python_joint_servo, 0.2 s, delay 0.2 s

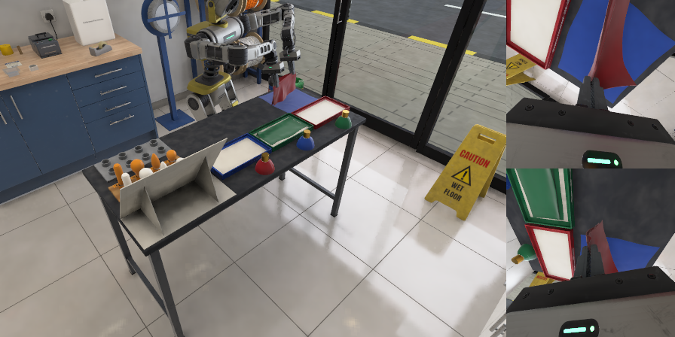R joints 97 14 -99 108 -100 82 6, 396 10 162, 24 0 -97, -97 1 -24, 4. L joints 104 59 -108 127 79 -75 -21, 398 211 162, 24 -1 -97, -97 1 -24, 4. Torso joints 422. Base. Camera 1145 -1498 967, -39 66 -64, 86 51 0
right.servo_j([1.699, 0.243, -1.732, 1.886, -1.740, 1.428, 0.106])
right.gripper.move(0.004)
left.servo_j([1.814, 1.023, -1.891, 2.214, 1.376, -1.308, -0.363])
left.gripper.move(0.004)
torso.move(0.422)
base.move(0.000, 0.000, 0.000)

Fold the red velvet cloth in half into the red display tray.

right.gripper.move(0.006)
left.servo_j([1.815, 1.022, -1.891, 2.214, 1.376, -1.310, -0.362])
left.gripper.move(0.005)
